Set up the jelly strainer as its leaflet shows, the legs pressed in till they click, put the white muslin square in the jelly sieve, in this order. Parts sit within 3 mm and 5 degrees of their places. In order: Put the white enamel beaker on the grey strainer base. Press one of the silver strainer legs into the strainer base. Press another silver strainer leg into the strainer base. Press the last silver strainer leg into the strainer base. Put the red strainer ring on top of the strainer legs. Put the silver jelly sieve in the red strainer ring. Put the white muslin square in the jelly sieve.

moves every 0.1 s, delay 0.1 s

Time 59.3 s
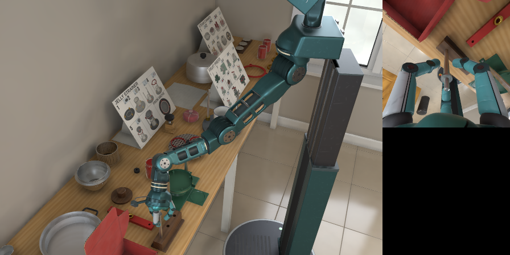C538 R474796486500600500517500598030t500477652i520512652m480512652e534725535

Rt500505500i496498500
Rt500505500i495497500m504497500
Rt500505500i495497500m505497500
Rt500505500i495497500
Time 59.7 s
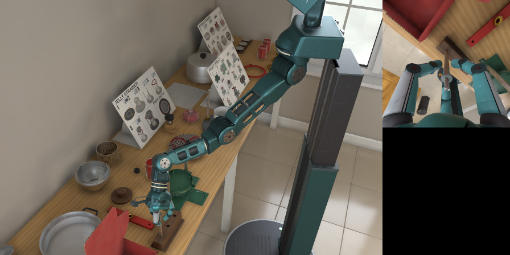C538 R474796486500600500517500598021t500482652i517510653m484509653e534725535

Rt500505500i495497500m505497500
Rt500505500i495497500m505497500
Rt500505500i495497500m505497500
Rt500504497i493496496m506496496
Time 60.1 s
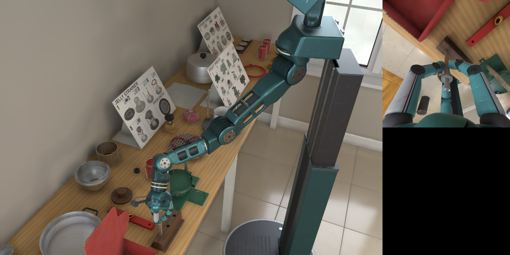C538 R474796486500600500517500598009t500488653i512507653m489507653e534725535

Rt500513492i482490488m517490488
Rt500521486i473484478m527484478
Rt500523485i471483476m529483476
Rm528484477
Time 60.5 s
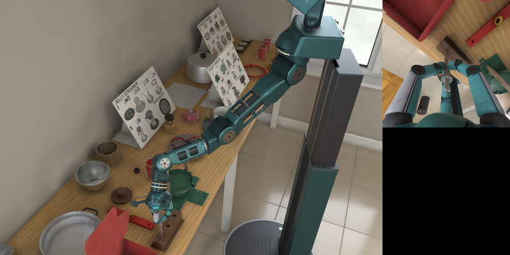C538 R474796486500600500517500598005t500490651i510506652m490506652e534725535

R500498500t500522486
R500489500
R500479500
R500470500
R501467500500500500500
